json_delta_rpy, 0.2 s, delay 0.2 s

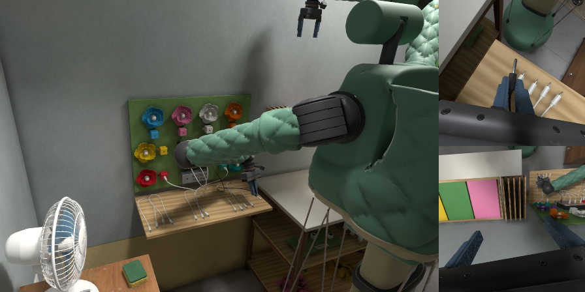R 660 -339 883, 0 0 -100, 0 100 0, 110. L 611 -52 70, -43 -3 -90, -17 98 5, 12. Base. Camera -402 910 906, 76 -53 -38, -56 -83 5

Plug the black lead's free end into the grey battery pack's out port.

{"right": {"position": {"x": -0.3, "y": 0.5, "z": 0.2}}, "left": {"position": {"x": 3.1, "y": 18.0, "z": 16.3}, "rotation": {"roll": 1.4, "pitch": -5.3, "yaw": -15.6}, "grip": 0.00}}
